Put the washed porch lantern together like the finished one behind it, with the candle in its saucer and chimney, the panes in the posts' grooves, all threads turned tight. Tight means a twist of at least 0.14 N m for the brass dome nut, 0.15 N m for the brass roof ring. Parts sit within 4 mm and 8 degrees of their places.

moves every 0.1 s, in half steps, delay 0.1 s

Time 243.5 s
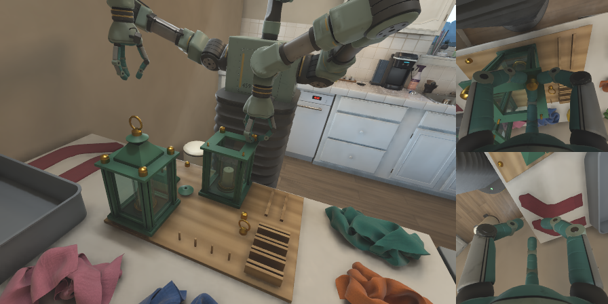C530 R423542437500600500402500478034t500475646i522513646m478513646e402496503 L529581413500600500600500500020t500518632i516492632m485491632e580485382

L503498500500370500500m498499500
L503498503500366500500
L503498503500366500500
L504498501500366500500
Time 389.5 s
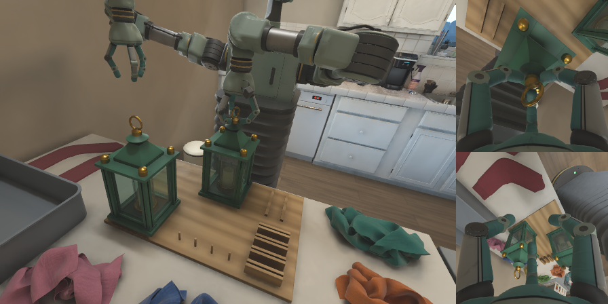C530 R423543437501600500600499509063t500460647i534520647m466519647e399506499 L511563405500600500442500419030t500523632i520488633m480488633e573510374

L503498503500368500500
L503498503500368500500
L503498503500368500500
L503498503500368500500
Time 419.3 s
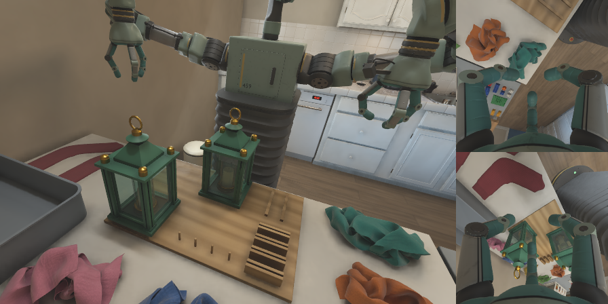C530 R423542437501600500600500509063t500460647i534520647m466519647e399506499 L596542371500600500438500578044t500530632i526485632m474485632e656500405

hold
hold
hold
hold
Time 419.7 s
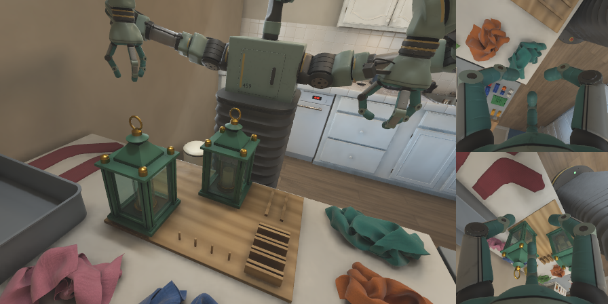C530 R423542437501600500600500509063t500460647i534520647m466519647e399506499 L596542371500600500438500578044t500530632i526485632m474485632e656500405

done
